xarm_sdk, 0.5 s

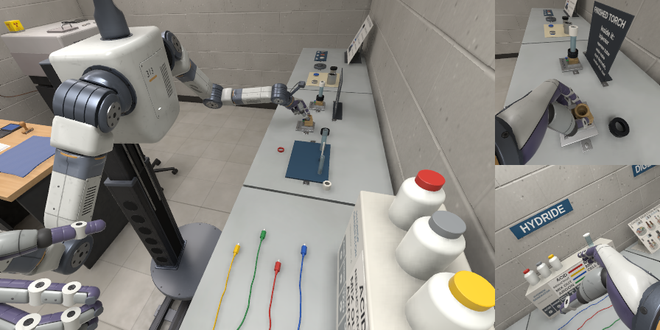R 262 -539 1273, 82 45 -35, 54 -82 21, 96, tips 15 -12 123, 21 106 124, 4 106 125, -13 107 122, -28 104 102. L 632 428 912, 60 -17 -78, -18 -98 8, 15, tips 19 -25 124, 20 -65 126, 7 -45 63, -10 -43 56, -22 -42 51. Base. Camera 464 -655 1513, -11 75 -65, 99 9 -6
right.set_servo_cartesian([261.7, -538.7, 1272.6, 148.6, -66.0, 62.4])
right.set_gripper_position(850)
right.move_thumb(14.9, -12.0, 123.1)
right.move_index(21.1, 105.6, 124.2)
right.move_middle(3.9, 106.3, 125.3)
right.move_ring(-12.5, 106.7, 121.6)
right.move_little(-28.1, 104.4, 102.2)
left.set_servo_cartesian([631.6, 428.4, 911.8, 174.3, -38.0, -7.1])
left.set_gripper_position(135)
left.move_thumb(19.1, -24.8, 124.4)
left.move_index(19.6, -64.9, 125.8)
left.move_middle(6.5, -45.1, 62.9)
left.move_ring(-9.9, -43.1, 55.9)
left.move_little(-21.7, -41.5, 51.4)
base.move(0.0, 0.0, 0.0)

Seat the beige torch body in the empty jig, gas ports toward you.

right.set_servo_cartesian([261.8, -538.8, 1272.5, 148.6, -66.0, 62.4])
left.set_servo_cartesian([632.0, 428.6, 912.1, 174.5, -37.8, -7.3])
left.set_gripper_position(4)
left.move_thumb(21.8, -51.9, 115.4)
left.move_index(19.1, -40.0, 116.2)
left.move_middle(6.5, -45.1, 62.8)
left.move_ring(-10.1, -43.4, 55.6)
left.move_little(-21.1, -40.7, 51.6)
